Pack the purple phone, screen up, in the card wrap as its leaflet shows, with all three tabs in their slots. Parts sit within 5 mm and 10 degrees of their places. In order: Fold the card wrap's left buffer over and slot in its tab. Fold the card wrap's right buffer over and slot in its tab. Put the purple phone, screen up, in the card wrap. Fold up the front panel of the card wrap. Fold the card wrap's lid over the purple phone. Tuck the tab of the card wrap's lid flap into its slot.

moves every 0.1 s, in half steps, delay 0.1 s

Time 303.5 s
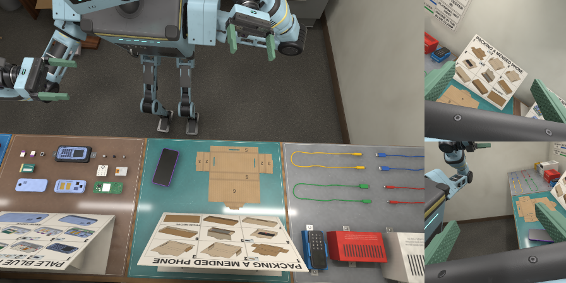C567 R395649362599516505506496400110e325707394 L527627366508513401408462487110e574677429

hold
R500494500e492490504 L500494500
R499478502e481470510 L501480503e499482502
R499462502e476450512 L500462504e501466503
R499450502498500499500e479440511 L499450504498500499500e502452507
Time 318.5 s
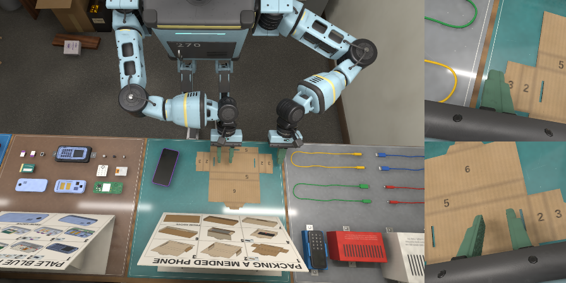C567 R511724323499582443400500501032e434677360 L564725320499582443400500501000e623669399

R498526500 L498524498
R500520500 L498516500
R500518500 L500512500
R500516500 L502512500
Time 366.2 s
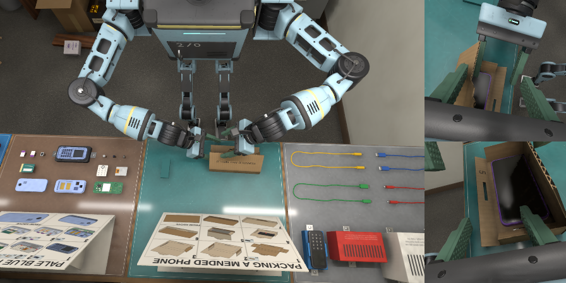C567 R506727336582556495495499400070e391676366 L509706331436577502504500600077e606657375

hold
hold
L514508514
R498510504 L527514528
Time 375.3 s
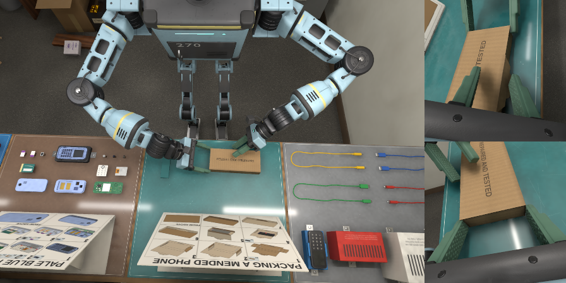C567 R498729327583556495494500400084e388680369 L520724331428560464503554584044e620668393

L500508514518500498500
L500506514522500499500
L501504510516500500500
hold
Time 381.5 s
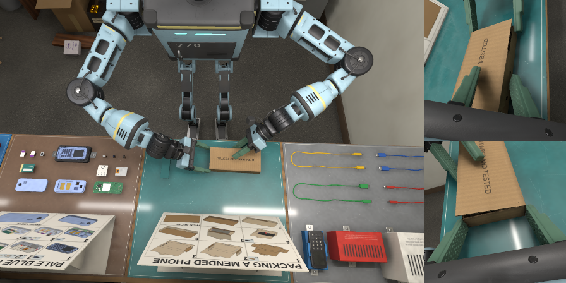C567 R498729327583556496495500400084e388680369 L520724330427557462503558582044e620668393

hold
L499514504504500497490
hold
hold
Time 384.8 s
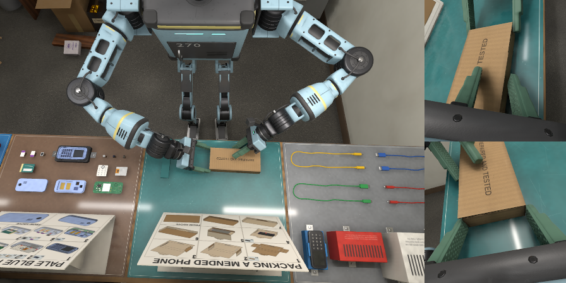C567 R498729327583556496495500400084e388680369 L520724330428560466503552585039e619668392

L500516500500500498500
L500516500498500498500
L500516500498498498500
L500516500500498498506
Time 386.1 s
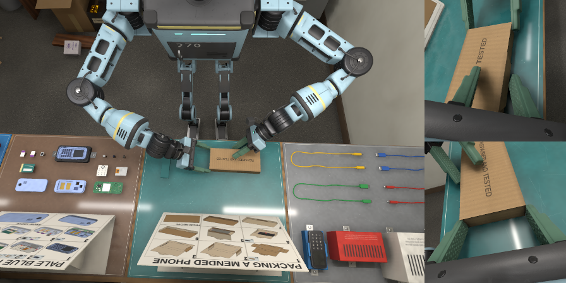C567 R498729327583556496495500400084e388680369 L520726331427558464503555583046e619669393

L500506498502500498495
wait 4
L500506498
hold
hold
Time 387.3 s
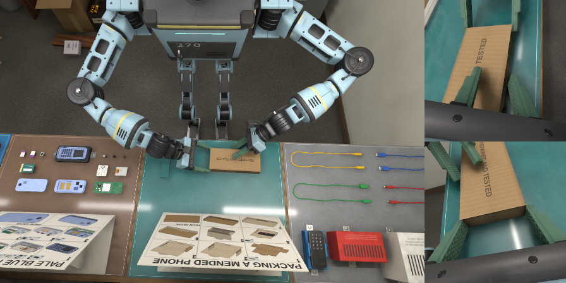C567 R498729327583556496495500400084e388680369 L520724331428564472504544590036e618666390

hold
hold
hold
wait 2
L502502500500500500506
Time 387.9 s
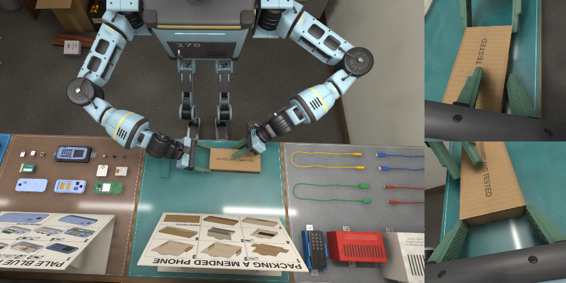C567 R498729327583556496495500400084e388680369 L520724330428564473504542591036e618666390

L503498506498500500510
L502496514490498501500
L501498520482498500500
L500502518478500501500
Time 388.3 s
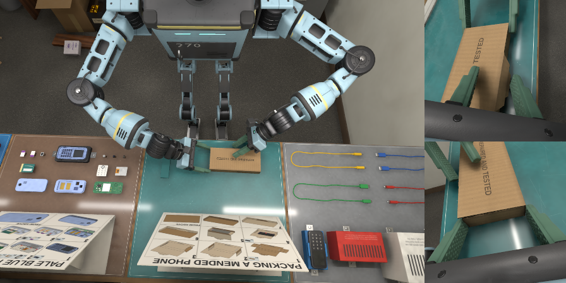C567 R498729327583556496495500400084e388680369 L520724333428562468503549587046e620666392

L501504510480500501500
L499504504488500500500
L500502502
hold
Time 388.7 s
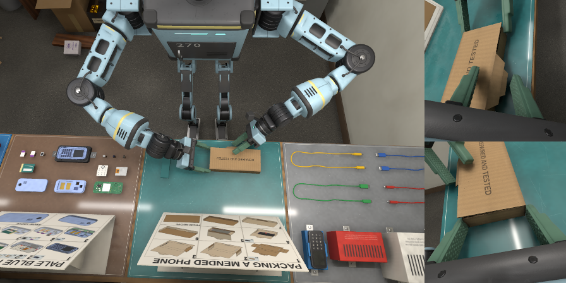C567 R498729327583556496495500400084e388680369 L520724335428558462503557582046e621668395

hold
L500500498500500500494
L499498496500500500488
L498500498
L500504500500498500493
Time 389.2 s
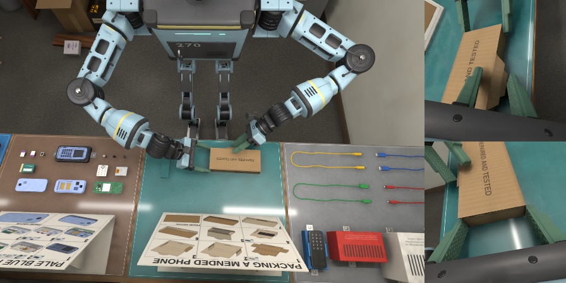C567 R498729327583556496495500400084e388680369 L520724334428558462503557582035e621668395

L501504504
L501504504
L499504504
hold
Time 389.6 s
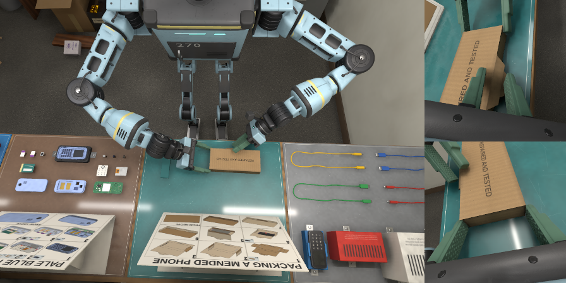C567 R498729327583556496495500400084e388680369 L520725335428558461502558582028e621668396

hold
hold
L500500502502502500510
L502498502502502500523
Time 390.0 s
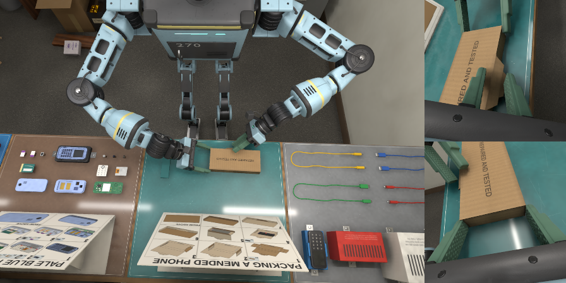C567 R498729327583556496495500400084e388680369 L520725335428558462503557582029e621668396

L500496498
hold
L498498498
L500498498500500498493
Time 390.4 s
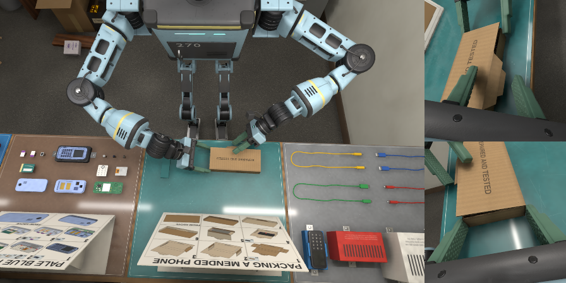C567 R498729327583556496495500400084e388680369 L520724335428558462503557582051e621668395

L501498496
L499498496500500500490
L501496494
L501496492
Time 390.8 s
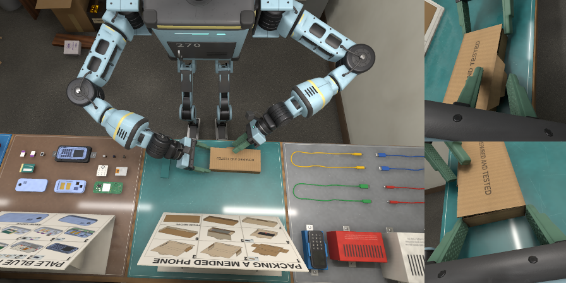C567 R498729327583556496495500400084e388680369 L520723334428558462503557582035e621667395

hold
hold
hold
L499504494496500501500
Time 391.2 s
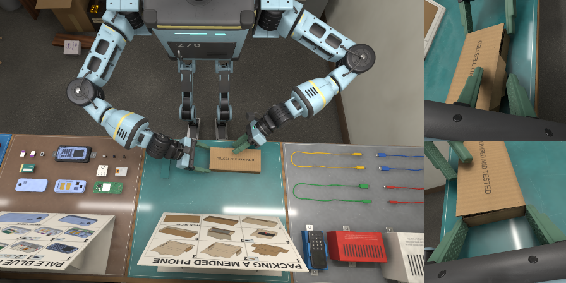C567 R498729327583556496495500400084e388680369 L520723333428558462503557582036e621667395

L499506490492500501500e497502496
L500506488492500499500
L500504486
L500502486498498500500
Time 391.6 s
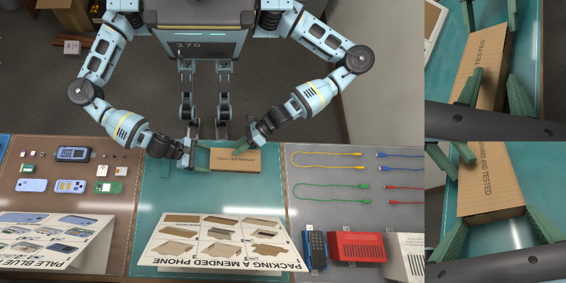C567 R498729327583556496495500400084e388680369 L520724331428556460503561579036e620667394

L500502488
hold
hold
hold
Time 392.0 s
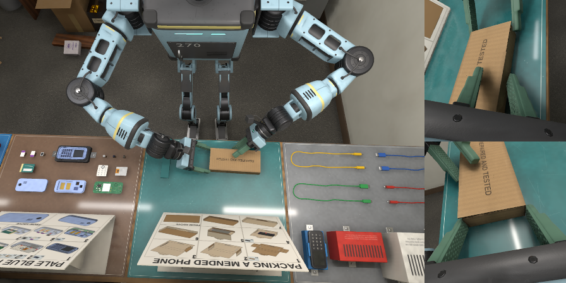C567 R498729326583556495494500400084e388679369 L520724330428556459503561579036e620668393

L501502496
hold
L500504498504500501500
L500506498508500499500
L500508500512500500500
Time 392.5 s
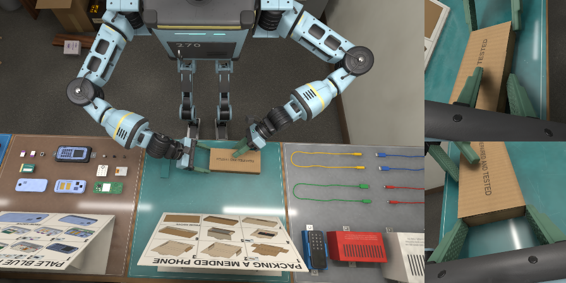C567 R498729326583556495494500400084e388680369 L520724330428557460503560580036e620667392

L502510502516500498500
L502512502520500499500e492484485
L502512502520500499500
L500514502517500496500
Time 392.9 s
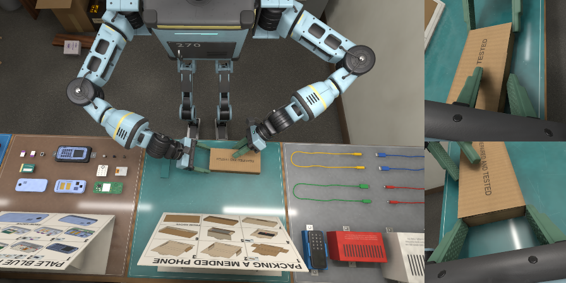C567 R498729326583556495494500400084e388679369 L520724330427560467503551586037e618664390

L500514500512500498500
hold
hold
L500514500506498497500
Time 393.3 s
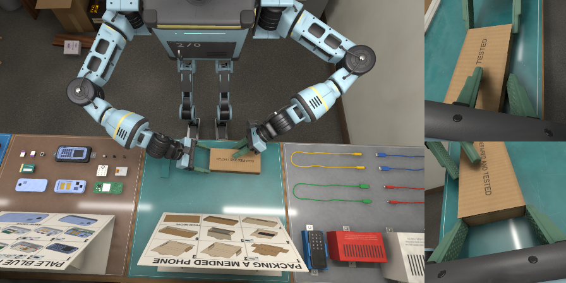C567 R498729326583556495494500400084e388680369 L520724330427562470503547588037e618664390

hold
hold
L502514502497496492496
L499510504488494486506
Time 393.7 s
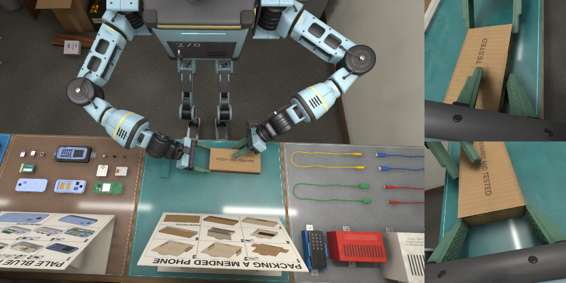C567 R498729326583556495494500400084e388680369 L520724330428562469502547588037e618662389

L499508506484494486500e507520511
L500506502479492487500e506548519
L500506500475488487490
L500506500477490489500
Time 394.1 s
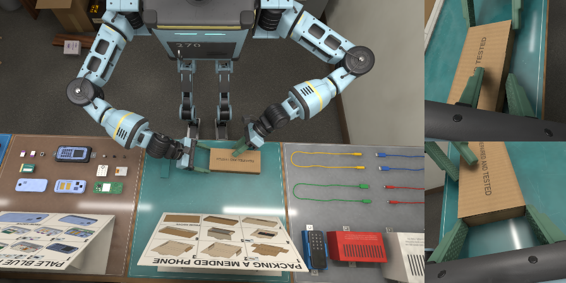C567 R498729326583556495494500400084e388680369 L520724331436563456503560580030e619670393

L501510494483492492500
R503502506 L501510492489494495497
L501510494494496497500
L501514494500498498500
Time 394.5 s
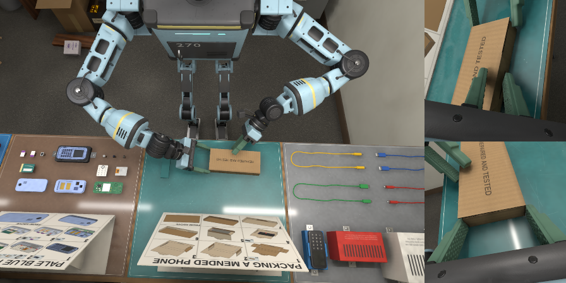C567 R497729326583556494493500400084e388679369 L520724332442560445503569572024e619674395

L501518494508500499496
L503522494518500500509
L502524496526500499490
L503524494523500497497
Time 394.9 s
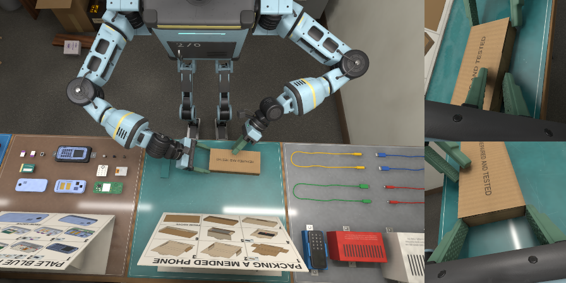C567 R497729326583556494493500400084e388680369 L520724332440563450502564577025e619671393

L501522494512500498503
hold
hold
hold
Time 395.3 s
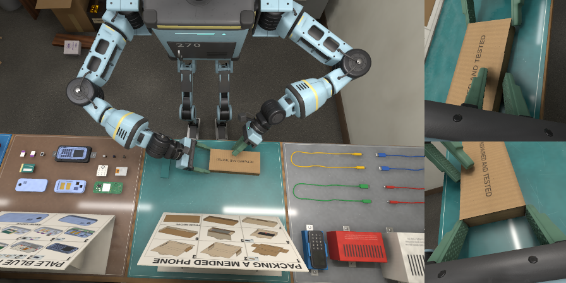C567 R497729326583556494493500400084e388680369 L520725331440565454503560580024e619670392

hold
L500512502504500499505
L499504504504500501511
L499496504503502504500
L501490504503504506500
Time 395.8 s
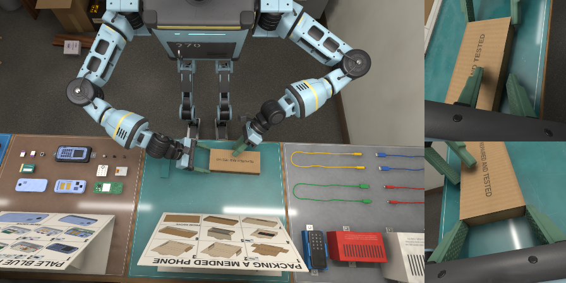C567 R498729327583556496495500400084e388680369 L520725331440565454502559581035e619670392

L502492502501504504500
hold
hold
hold
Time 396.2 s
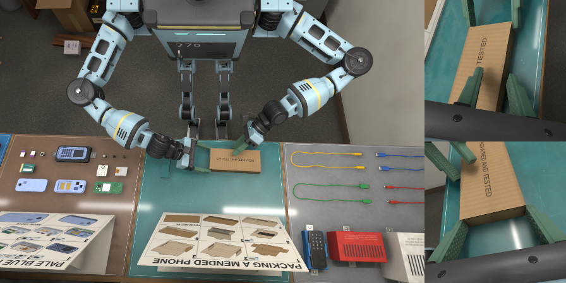C567 R498729327583556496495500400084e388680369 L520724332437564456503558581035e619669393

hold
L500502502
hold
L500502502
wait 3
R500502502500500500516 L503494506500500500515
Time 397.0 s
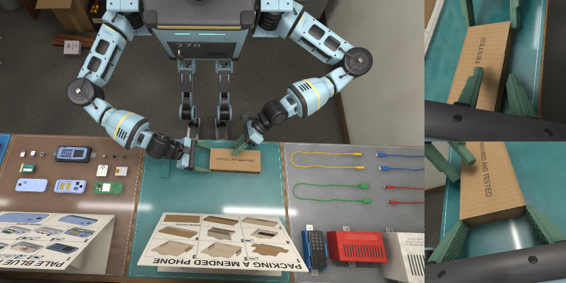C567 R498729327583556496495500400084e388680369 L520724332437564456503558581035e619669393

R496498501 L511486511502500500520
R471480504 L521472511512502502500e513460510
R443460505 L529460508522502505500e515442510
R429448507 L536454505526502505505e518458520
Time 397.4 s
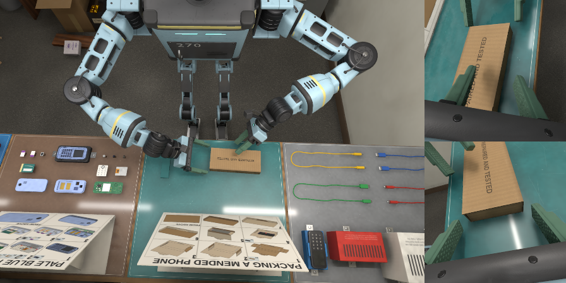C567 R491725327583556496495500400100e382677371 L525718334436566462502551586055e622662395

R432440513 L542456503528502506500e517482526
R437430516 L548456502529504508506
R441424523 L554456501531504508500
R447426519 L557454499533504508504
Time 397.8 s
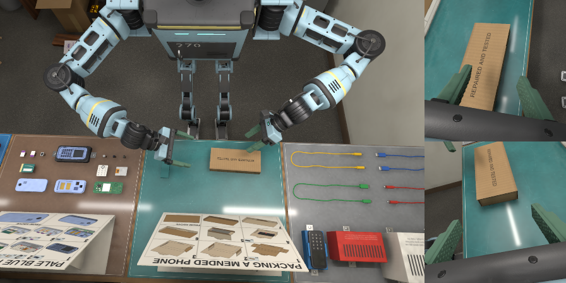C567 R477710331583556496495500400100e369669379 L535708335432569478502532595066e626658401

R470458512500498500500 L559458499533504508500
L561460498533504508500
L563462496533502506500
L555468497528502506500
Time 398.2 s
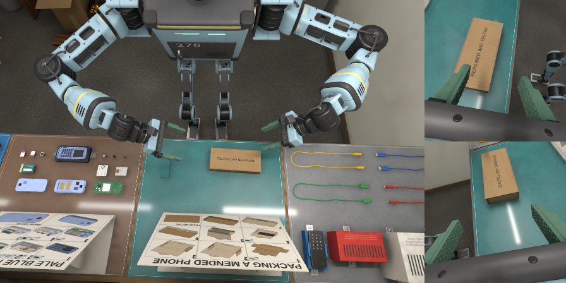C567 R473704333583556496496500400100e366667382 L549699335427568497502507600070e627657403

L531482498516502504500
hold
hold
hold
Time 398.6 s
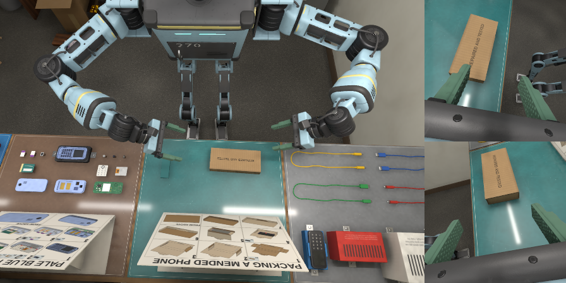C567 R473704333583556496496500400100e366667382 L553697334426567502503500600070e626656403

hold
hold
hold
hold
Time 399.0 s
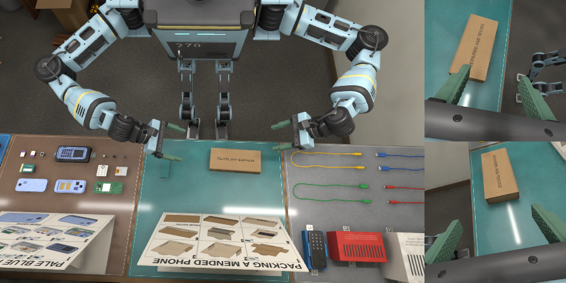C567 R473705333583556496496500400100e366667382 L553697334426567502503500600070e626656403

hold
hold
hold
hold
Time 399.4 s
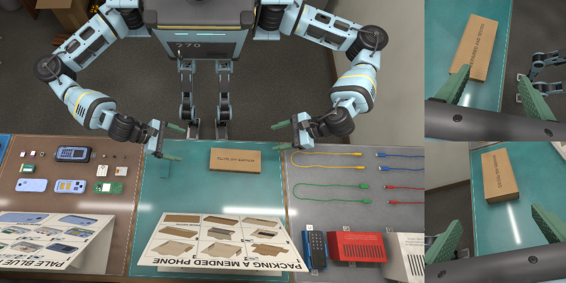C567 R473705333583556496496500400100e366667381 L553697334426567502503500600070e626656403

done
